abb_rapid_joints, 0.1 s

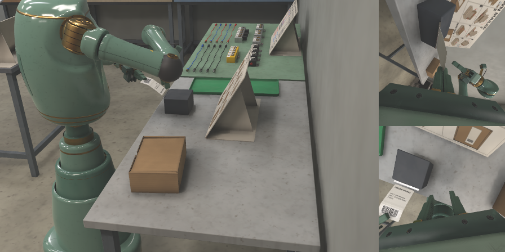R joints 73 31 -80 125 105 -122 128, 374 -90 176, 16 2 -99, 6 -100 -1, 37. L joints -14 38 -14 124 109 -50 44, 325 105 138, 34 -91 -24, 28 -15 95, 0. Torso joints 369. Base. Camera -38 -1680 805, 27 85 -45, 95 -32 -4
T_ROB_R: MoveAbsJ [72.7,31.4,-79.8,125.3,105.1,-121.6,127.9], vmax, fine, tool0;
T_ROB_R: g_MoveTo 37.3;
T_ROB_L: MoveAbsJ [-14.0,37.7,-13.7,124.2,108.7,-49.7,43.9], vmax, fine, tool0;
T_ROB_L: g_MoveTo 0.3;
Set_torso [368.7];
Set_base [0.0,0.0,0.0];

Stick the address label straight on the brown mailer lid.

T_ROB_R: MoveAbsJ [72.6,31.5,-79.7,125.1,105.1,-121.5,127.6], vmax, fine, tool0;
T_ROB_L: MoveAbsJ [-7.0,37.3,-15.9,125.9,104.1,-50.5,53.9], vmax, fine, tool0;
T_ROB_L: g_MoveTo 0.5;
